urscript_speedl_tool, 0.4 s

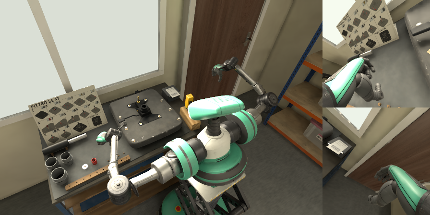R 423 862 1185, 11 99 9, -40 -4 92, 55, tips 15 12 125, 21 82 126, 4 82 126, -13 83 122, -28 85 109. L -326 1065 736, -4 100 1, 85 4 -53, 22, tips 17 -21 106, 17 -72 108, 7 -43 74, -10 -40 65, -21 -39 59. Base. Camera 1914, 1 71 71, 100 -2 0

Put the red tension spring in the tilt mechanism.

speedl(in_tool([0.000, 0.000, 0.000, 0.00, 0.00, 0.00]), a=5) # right
rq_move(107) # right
set_thumb([0.000, 0.000, 0.000]) # right
set_index([0.000, 0.000, 0.000]) # right
set_middle([0.000, 0.000, 0.000]) # right
set_ring([0.000, 0.000, 0.000]) # right
set_little([0.000, 0.000, 0.000]) # right
speedl(in_tool([-0.153, -0.013, 0.037, 0.00, 0.04, 0.67]), a=5) # left
rq_move(196) # left
set_thumb([0.000, 0.000, 0.000]) # left
set_index([0.000, 0.000, 0.000]) # left
set_middle([0.000, 0.000, 0.000]) # left
set_ring([0.000, 0.000, 0.000]) # left
set_little([0.000, 0.000, 0.000]) # left
set_base([0.000, 0.000, 0.000])
